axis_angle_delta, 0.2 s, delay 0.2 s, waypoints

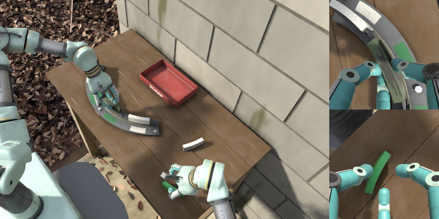R 411 -124 80, -13 41 -90, 95 30 0, 38, tips 0 -27 147, 23 14 146, -23 13 146. L 433 294 86, 11 -46 -88, -97 -23 0, 5, tips 0 19 145, 4 -5 145, -4 -4 146. Base. Camera 143 -353 1037, 38 42 -82, 77 -64 2

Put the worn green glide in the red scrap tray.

right position: 0.0 0.1 0.0; rotation: 0.65 -0.12 -0.75 0.9; gripper: 3.8; index: 0.0 0.0 0.0; middle: 0.0 0.0 0.0
left position: -3.2 4.0 4.0; rotation: -0.64 -0.26 0.73 8.0; gripper: 5.8; thumb: 0.0 -4.1 -3.4; index: -4.2 2.6 -6.3; middle: 4.3 2.7 -6.7
base: 0.0 0.0 0.0
